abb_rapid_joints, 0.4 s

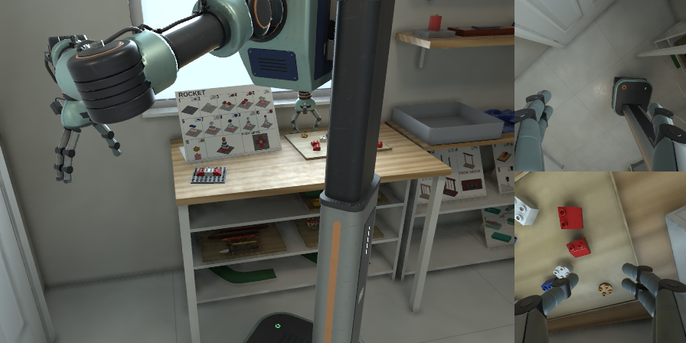R joints -9 56 57 57 -61 -50, 294 -699 77, -2 -14 -99, 91 40 -8, 59, tips 0 -39 145, 12 38 147, -12 37 147. L joints -8 79 126 77 -90 125, 368 395 336, 0 0 -100, 0 -100 0, 126, tips 0 75 145, 12 -74 147, -12 -74 147. Torso joints 853. Base. Camera -362 973 717, 43 -79 -43, -88 -47 -1
T_ROB_R: MoveAbsJ [-9.2,55.7,56.9,56.6,-61.4,-50.4], vmax, fine, tool0;
T_ROB_R: g_MoveTo 58.9;
T_ROB_R: Set_thumb [0.0,-38.6,145.4];
T_ROB_R: Set_index [11.5,37.6,146.7];
T_ROB_R: Set_middle [-11.5,37.2,146.7];
T_ROB_L: MoveAbsJ [-7.9,79.1,125.8,76.7,-89.9,125.0], vmax, fine, tool0;
T_ROB_L: g_MoveTo 126.1;
T_ROB_L: Set_thumb [0.0,75.1,145.4];
T_ROB_L: Set_index [11.5,-74.1,146.5];
T_ROB_L: Set_middle [-11.5,-74.1,146.5];
Set_torso [852.8];
Set_base [0.0,0.0,0.0];

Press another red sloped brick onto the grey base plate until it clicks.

T_ROB_R: MoveAbsJ [-10.1,55.3,54.1,61.4,-52.0,-49.6], vmax, fine, tool0;
T_ROB_R: g_MoveTo 59.4;
T_ROB_R: Set_thumb [0.0,-38.8,145.5];
T_ROB_R: Set_index [11.5,37.9,146.7];
T_ROB_R: Set_middle [-11.5,38.1,146.8];
T_ROB_L: MoveAbsJ [-7.8,79.0,125.7,76.6,-90.0,125.0], vmax, fine, tool0;
Set_base [0.0,-0.1,0.0];
